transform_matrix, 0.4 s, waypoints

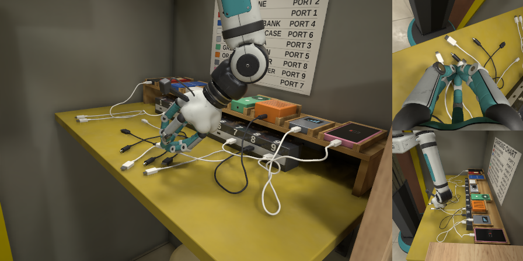R 359 -208 61, -33 55 -77, 94 29 -20, 7, tips 0 -12 146, 8 -3 144, 6 9 146, -6 10 146, -10 -4 145. Base. Camera 27 -681 300, 62 71 -34, 77 -64 5
matrix: -0.111 0.938 -0.329 0.359 0.787 0.285 0.548 -0.208 0.608 -0.198 -0.769 0.061; gripper: 0.007; thumb: 0.000 -0.012 0.146; index: 0.008 -0.003 0.144; middle: 0.006 0.009 0.146; ring: -0.006 0.010 0.146; little: -0.010 -0.004 0.145
base: 0.000 0.000 0.000

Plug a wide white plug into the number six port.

matrix: 0.236 0.970 -0.066 0.379 0.755 -0.140 0.641 -0.192 0.612 -0.201 -0.765 0.063; gripper: 0.000; thumb: 0.000 -0.006 0.142; index: 0.003 -0.001 0.141; middle: 0.002 0.003 0.142; ring: -0.002 0.003 0.141; little: -0.002 -0.001 0.141
